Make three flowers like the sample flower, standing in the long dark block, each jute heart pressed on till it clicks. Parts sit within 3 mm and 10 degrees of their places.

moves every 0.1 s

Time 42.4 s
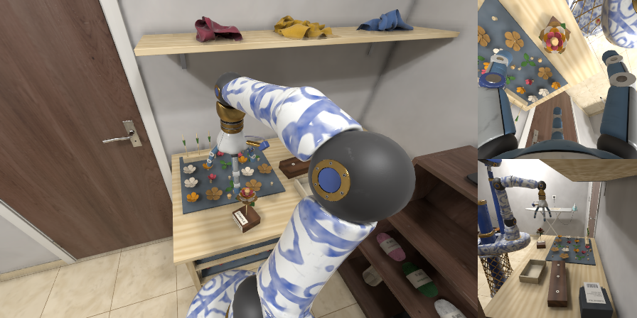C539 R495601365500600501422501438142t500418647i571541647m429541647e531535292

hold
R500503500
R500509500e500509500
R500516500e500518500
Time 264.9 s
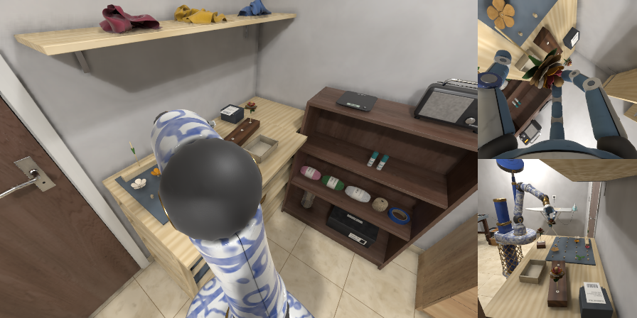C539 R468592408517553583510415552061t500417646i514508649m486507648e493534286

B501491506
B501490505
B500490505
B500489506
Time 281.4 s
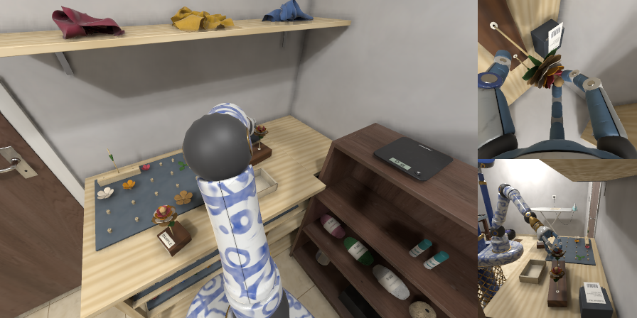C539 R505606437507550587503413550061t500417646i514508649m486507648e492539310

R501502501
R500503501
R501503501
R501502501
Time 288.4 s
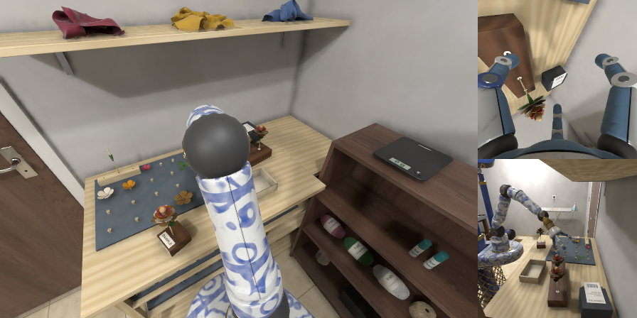C539 R471622428498572570483431570125t500430647i561535647m439535647e492541314

R447518511484489497500t500506499i491495499m509495499
R448519512484489498500t500505500i490495500m510494500
R449520513484488499500t500506500i490494500m511494500
R450521515485488500500t500507500i489494500m511494500
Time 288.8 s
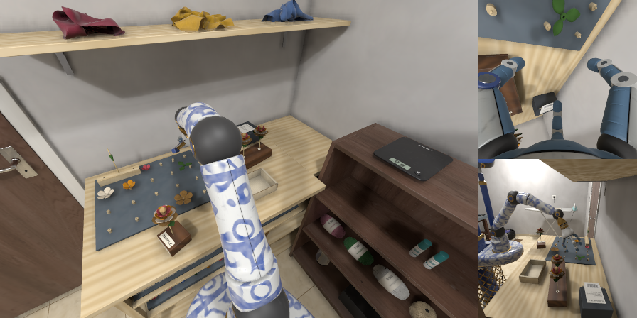C539 R448631433491587549469451581102t500437646i550529647m451528646e488552331

R451522515486488500500t500508500i490494500m511494500
R459520513489491500500t500508500i490494497m511494496
R470516510492494501500t500508500i490494493m510494492
R481510506496496501500t500509500i490494490m506496494
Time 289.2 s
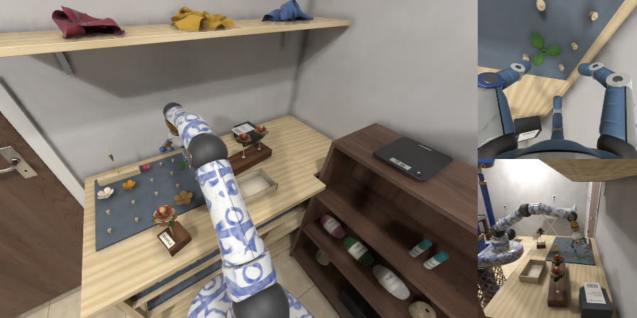C539 R432639437486594532458465584079t500446646i539522645m463522644e480573347

R491506503t500509499i495497494m504497494
R496503501t500511494i496498495m503498495
Rt500512490
Rt500506495
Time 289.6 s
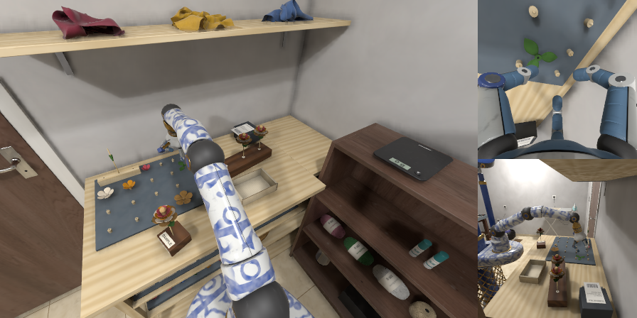C539 R429642438485594530456466584056t500461641i530517636m470517636e478577348

Rt500504495
Rt500503498m501499500
Rt500503500i494497497m506496497
R500502501t500499500i500500499m501500500
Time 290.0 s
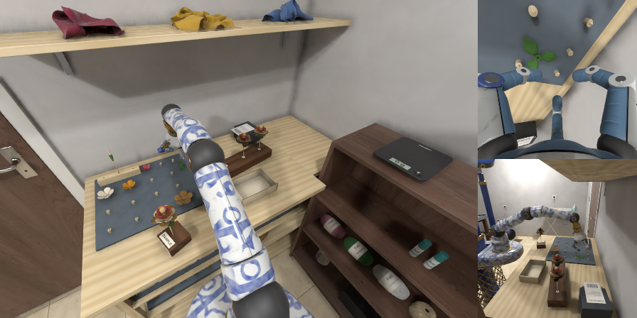C539 R429642438484594530457466583050t500466637i528516635m472516635e478577348

R499509503t500500498i501501500m499501500
R498517505499500500500
R497522505498500499500i502501501
R497522505498500499500
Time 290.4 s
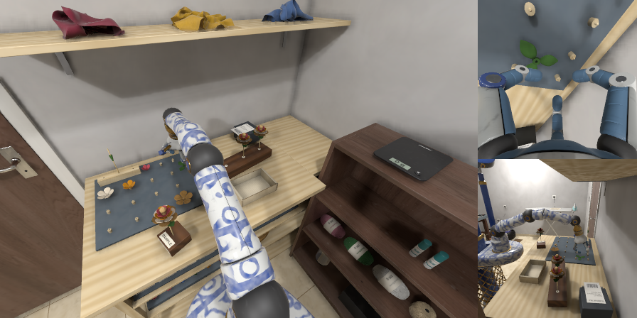C539 R428649440485595528456468584052t500466635i529517635m471517635e477582351

R498518503
R500512502
R500507501
hold
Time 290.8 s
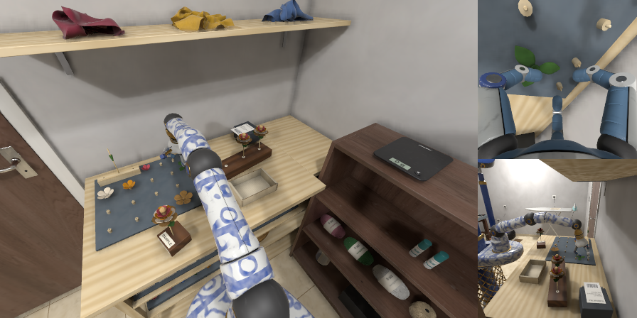C539 R427654441485595528456469584052t500466635i529517635m471517635e476587352

hold
hold
R501502500
R501505500
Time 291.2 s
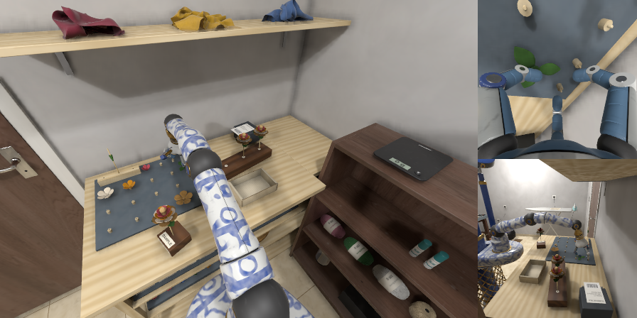C539 R428655441485595528456469584052t500466635i529517635m471517635e476587352

R501504500
R500503500
R498501497
R496501494
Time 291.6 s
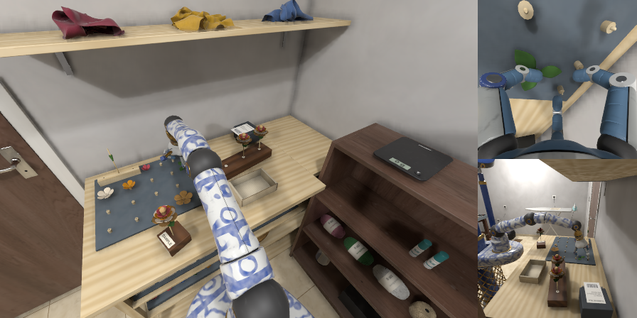C539 R427656440485595528456469584052t500467634i529517635m471517635e476586352

R494500492
R493500491
R494500490t500499501
R495500489
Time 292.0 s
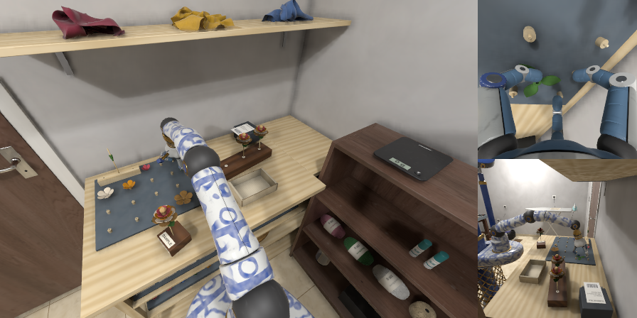C539 R425657437485595528456469584052t500466635i529517635m471517635e475583350

R499500487
R504500486
R507499485
R508499486
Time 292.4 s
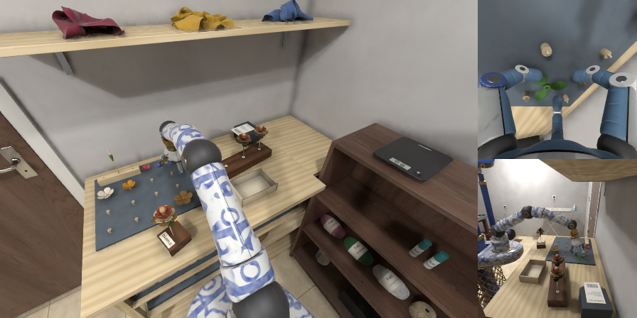C539 R426657430485595528456468584052t500466635i529517635m471517635e477575346

R509500486
R510500487
R510500487
R509500488
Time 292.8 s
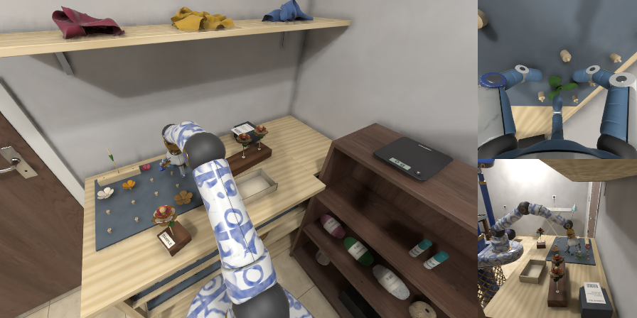C539 R430657424485595528456468584052t500466635i529517635m471517635e480568343

R507499491
R504499495
R502498499
R501496500
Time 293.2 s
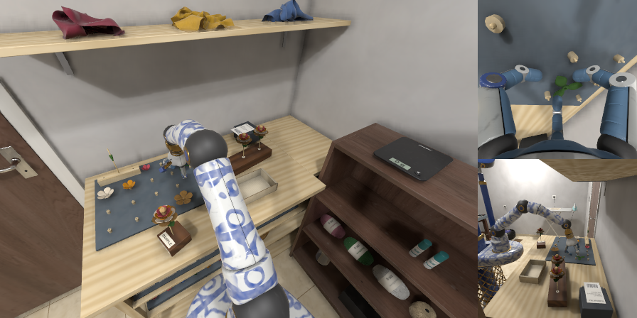C539 R431656423485595528456469584052t500466635i529517635m471517635e481565341

R501494498
R501493496499500499500
R503491494497496498500
R504490493495492496500
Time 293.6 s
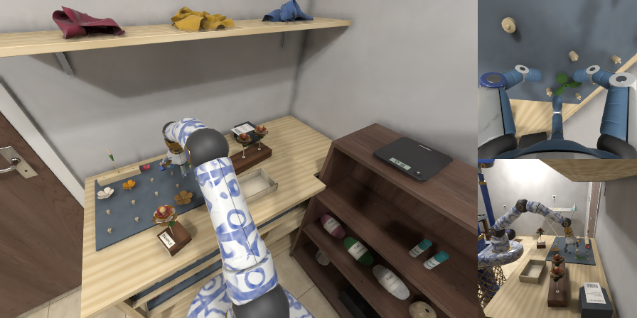C539 R432653421486596525452472583052t500466635i529517635m471517635e482563340

R504492493494489495500
R503495493492487493500
R503496494491487493500
R503497494491487493500
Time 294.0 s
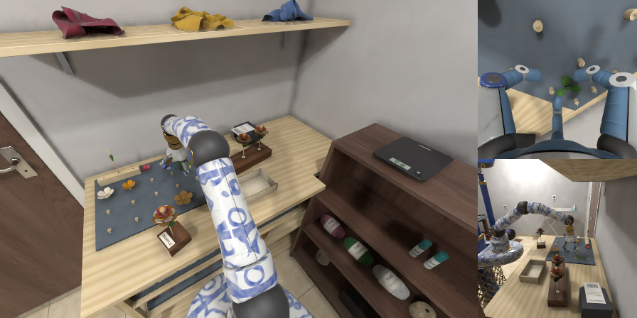C539 R434650417492599511435486575052t500466635i529517635m471517635e482566343

R503497494492486493500
R502497494492487493500
R501498495494491495500
R501499497496494497500
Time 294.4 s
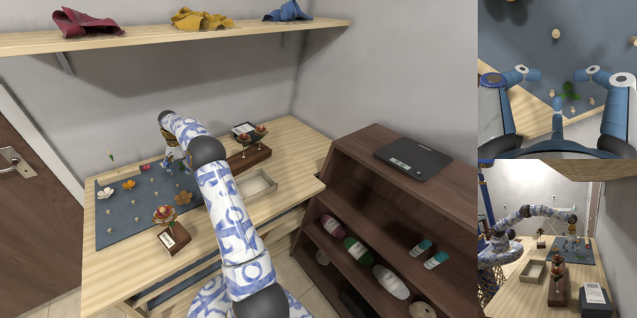C539 R435649415499600501423499564052t500466635i529517635m471517635e480572346

hold
hold
R499501505501501500500t500503497i498498498m502499498
R498502511503503501500t500509497i493496498m507496498
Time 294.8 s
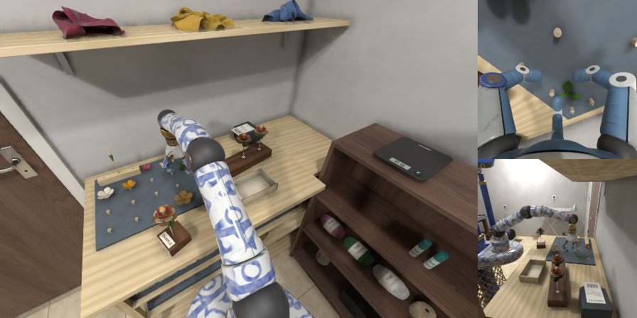C539 R435650416500600501423499563049t500468634i528516634m472516634e479574347

R496504519504505502500t500512498i490494498m510494498
R495504523504506503500i491495499m510494499
R494505526505506503500m505497500
R495505525506506503500t500504500i495497500m504498500
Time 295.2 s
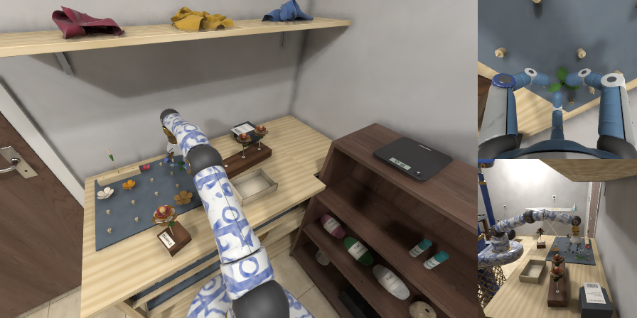C539 R433651425497600506428493569028t500478633i519511633m481511632e477583351

R495507523505505503500t500502499i498499499m502499499
R496508519504505503500t500507496i492495494m508495494
R497510512t500501500i499499500m501499500
R499509504500501500500t500502499i494497498m505497498
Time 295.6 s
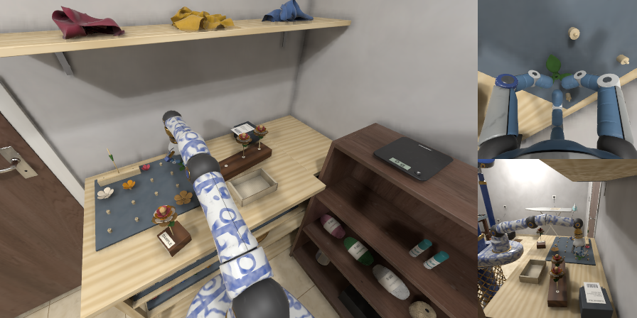C539 R431655433494599512433487573017t500483631i514508630m486508630e474592354

R500507501t500498502i502502503m498502503
R500504500
hold
hold
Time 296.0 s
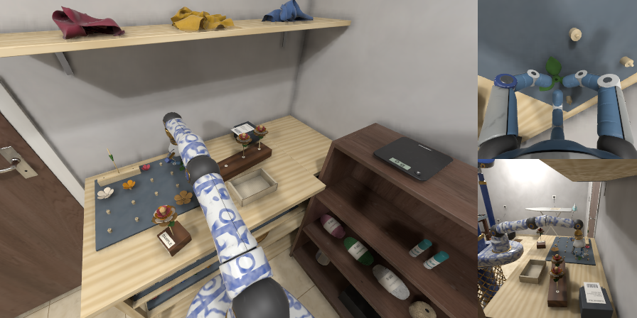C539 R431657433494599511433488573020t500482632i515509632m485509632e474595354

R501504501
R501508501m499500500
R501508500
R500506500
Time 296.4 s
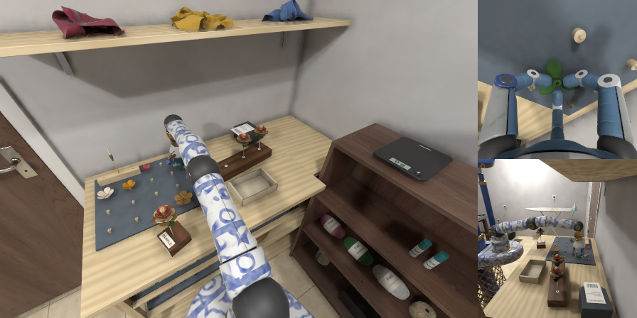C539 R432660433494599511433488573021t500481632i516509632m484509632e474595354

R500503500
R500502500
hold
hold
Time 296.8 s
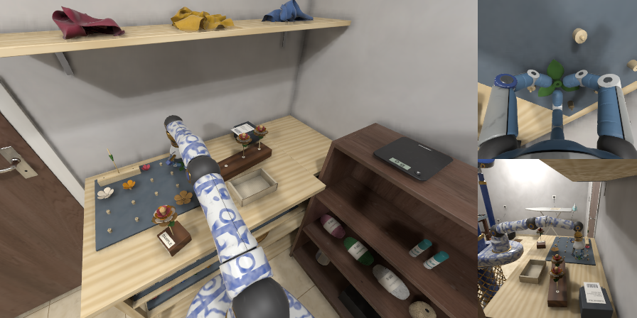C539 R432660433494599511433488573021t500482632i516509632m484509632e474595354

hold
hold
R500502500t500504501i496497500m504498500
hold
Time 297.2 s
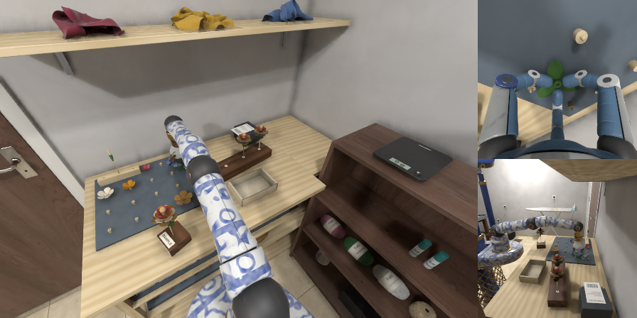C539 R432660433494599511433488573019t500483632i515509633m484509632e474595354

Rt500504501i496497500m504498500
Rt500503500i496497500m504497500
Rt500503500i500500501m504497500
Rt500499500m504497500
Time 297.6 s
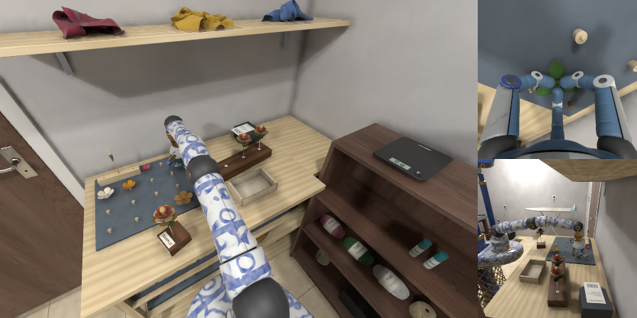C539 R432660433494599511433488573010t500487633i511507633m489506633e474595354

Rm505497500
Ri501500500
R500501500t500501499i498499499m502499498
R500499500t500504498i495498497m504497496
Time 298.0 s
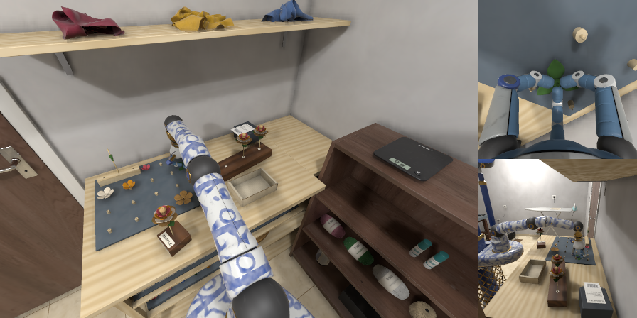C539 R432660433494599511433488573010t500486632i512506632m491506633e474595354

R500496500i495497497m504497496
R500492500i497498498
R500490499t500503499m502498499
R500490499
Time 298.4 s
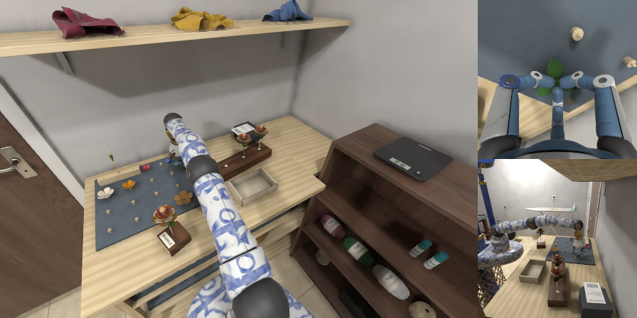C539 R432657433494599511433488573009t500486633i511506632m492505632e474594354

R501491498
R501491498t500503498
R501494499
hold
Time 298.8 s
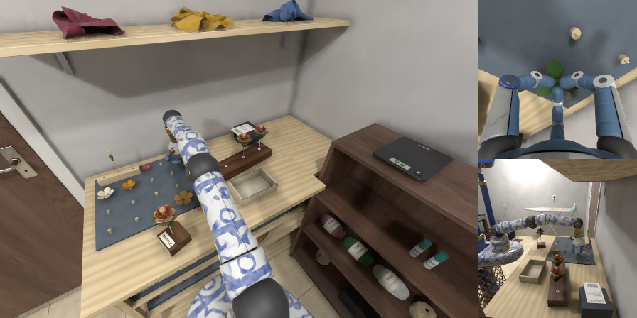C539 R432654432494599511433488573009t500486633i511506632m492506633e475592354

R500500500
hold
R501498499
R502493498500499500500
R504487496500498500500
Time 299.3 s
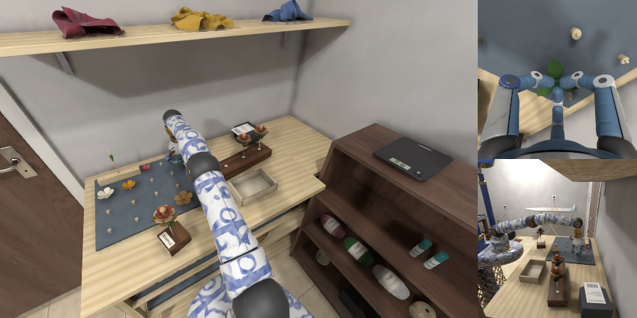C539 R432654432494599511433488573009t500486633i511506632m492506633e475591353

R506481492499493500500
R509477488499487499500
R511476486499484499500
R512476485498484500500
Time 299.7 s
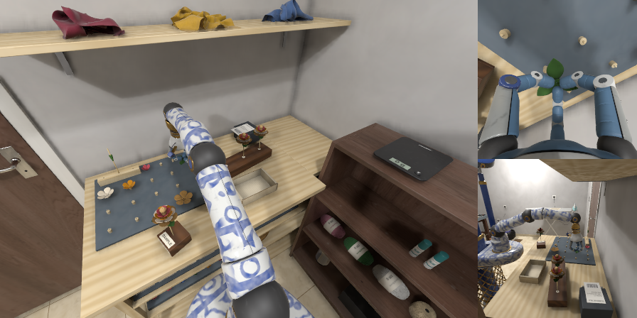C539 R435645428493599510424489563009t500486633i511506632m492506633e480579350

R511477485498484500500t500504497
R512477485498484500500m501498499
R511477484498484500500
R512478485498484500500
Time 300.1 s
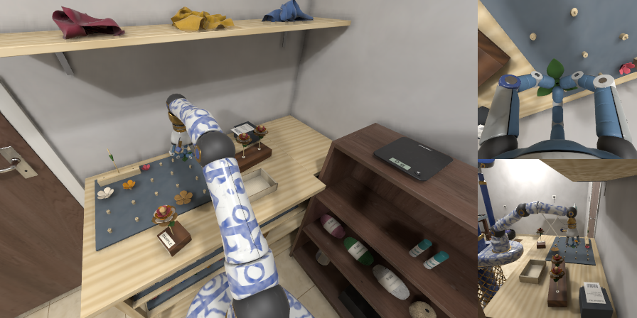C539 R440634421491599505409489541009t500486633i511506632m492506633e486569346

R512478485499484500500
R512478484499484500500
R512478484499484500500
R512479485498483501500
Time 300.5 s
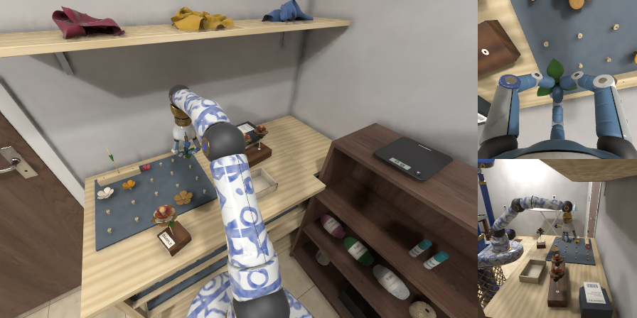C539 R445626415490599503403489521009t500486633i511506632m492506633e492560341

R512479485498484501500
R512478484499484501500
R512478483499484501500
R512479484499486501500
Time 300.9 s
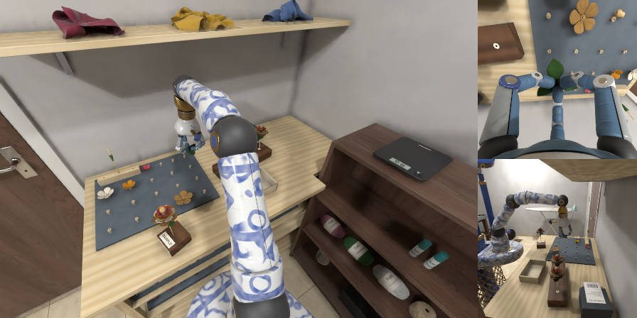C539 R450615407487599498401487494009t500486633i511506632m492506633e498554336

R508485489499492500500
R504492494
hold
R501499500
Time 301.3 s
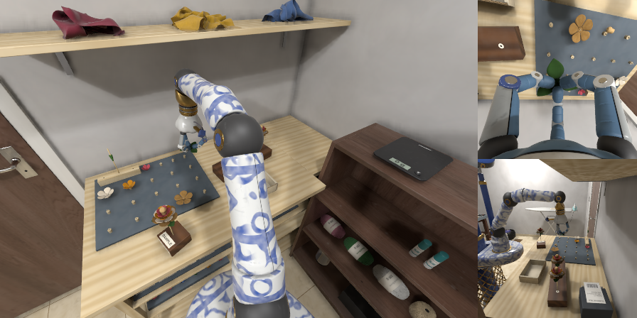C539 R453611404487599497402487486009t500486633i511506632m492506633e499552334

hold
hold
hold
B500503499
B500508496
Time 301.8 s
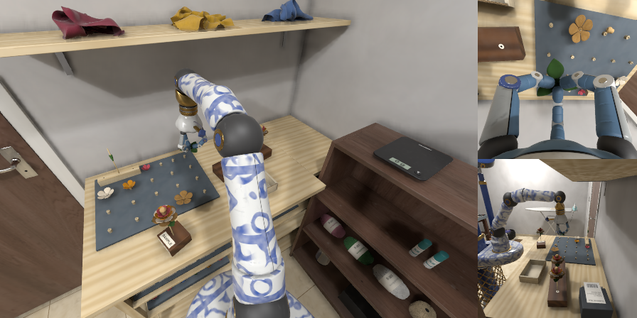C539 R453611404487599497402487487009t500486633i511506632m492506633e499552334

B500514493
B500519491
B500525489
B500530486
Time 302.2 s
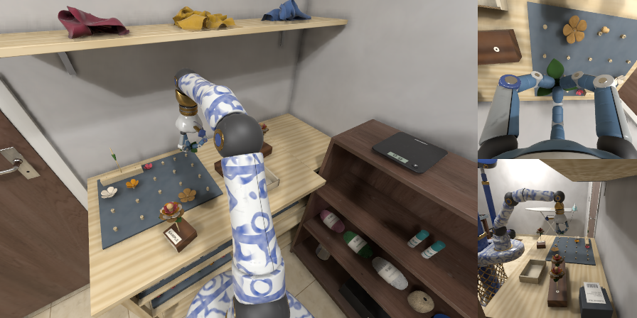C539 R453611404487599497402487487009t500486633i511506632m492506633e500552335

B501535484
B501539482
B501544480
B500548478
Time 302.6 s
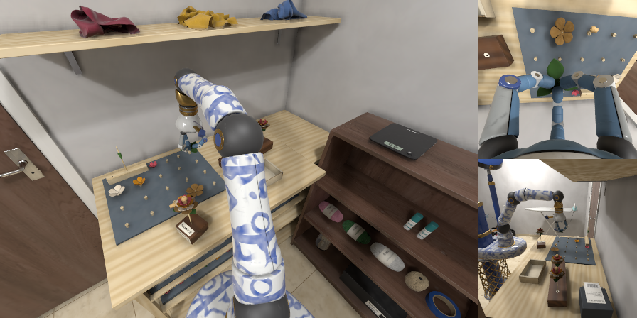C539 R453611404487599497402487487009t500486633i511506632m492506633e499552334

B501551476
B501553475
B501556474
B501558473
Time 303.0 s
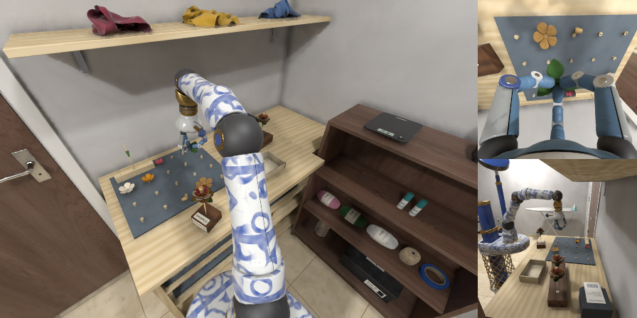C539 R453611404487599497402487487009t500486633i511506632m492506633e501552336

B501559472
B501560472
B502561472
B502560472
